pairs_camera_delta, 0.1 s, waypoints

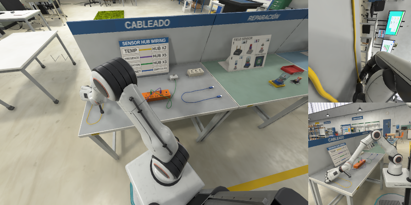R -486 -74 906, -6 -28 96, -100 5 -5, 0, tips 24 53 153, 26 82 156, 9 62 98, -14 57 87, -30 57 78. Base. Camera 658, 0 -64 -77

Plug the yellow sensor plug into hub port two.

position x=+2 y=+4 z=+4 rotation rx=-0.3 ry=+0.2 rz=+0.2 grip=+1 thumb thumb_x=+2 thumb_y=+7 thumb_z=-3 index index_x=+2 index_y=-9 index_z=-4 middle middle_x=+0 middle_y=+0 middle_z=-2 ring ring_x=+0 ring_y=+0 ring_z=-2 little little_x=+1 little_y=+0 little_z=-2 | base forward=+0 left=+0 turn_left=+0.0
